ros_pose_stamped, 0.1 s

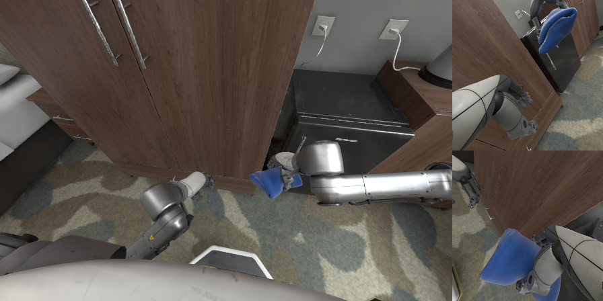R 446 -120 684, -15 -8 -99, 87 47 -17, 52, tips 12 11 133, 25 79 135, 7 78 136, -11 80 132. L 388 140 612, 15 -8 -99, -89 42 -17, 36, tips 14 -25 134, 25 -77 135, 6 -77 136, -11 -77 131. Base. Head 10 52. Camera 127 12 1229, 60 10 -79, 17 -99 0
right_pose: {position: {x: 0.4462, y: -0.1199, z: 0.6843}, orientation: {x: -0.510, y: -0.856, z: 0.074, w: 0.044}}
right_gripper: {position: 0.0516}
right_thumb: {thumb_x: 0.0121, thumb_y: 0.0107, thumb_z: 0.1332}
right_index: {index_x: 0.0249, index_y: 0.0792, index_z: 0.1353}
right_middle: {middle_x: 0.0070, middle_y: 0.0778, middle_z: 0.1360}
right_ring: {ring_x: -0.0115, ring_y: 0.0799, ring_z: 0.1316}
left_pose: {position: {x: 0.3875, y: 0.1402, z: 0.6119}, orientation: {x: -0.534, y: 0.841, z: -0.074, w: 0.045}}
left_gripper: {position: 0.0361}
left_thumb: {thumb_x: 0.0143, thumb_y: -0.0246, thumb_z: 0.1340}
left_index: {index_x: 0.0250, index_y: -0.0766, index_z: 0.1355}
left_middle: {middle_x: 0.0063, middle_y: -0.0772, middle_z: 0.1356}
left_ring: {ring_x: -0.0114, ring_y: -0.0772, ring_z: 0.1311}
base: {forward: 0.0000, left: 0.0000, turn_left: 0.000}
head: {pan: 0.171, tilt: 0.908}

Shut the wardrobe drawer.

right_pose: {position: {x: 0.4459, y: -0.1203, z: 0.6635}, orientation: {x: -0.510, y: -0.856, z: 0.074, w: 0.044}}
right_gripper: {position: 0.0368}
right_thumb: {thumb_x: 0.0131, thumb_y: 0.0324, thumb_z: 0.1312}
right_index: {index_x: 0.0239, index_y: 0.0670, index_z: 0.1325}
right_middle: {middle_x: 0.0066, middle_y: 0.0679, middle_z: 0.1329}
right_ring: {ring_x: -0.0117, ring_y: 0.0759, ring_z: 0.1307}
left_pose: {position: {x: 0.3872, y: 0.1398, z: 0.5903}, orientation: {x: -0.534, y: 0.841, z: -0.074, w: 0.045}}
left_gripper: {position: 0.0364}
left_thumb: {thumb_x: 0.0145, thumb_y: -0.0246, thumb_z: 0.1340}
left_ring: {ring_x: -0.0114, ring_y: -0.0772, ring_z: 0.1318}
base: {forward: -0.0001, left: 0.0001, turn_left: 0.000}
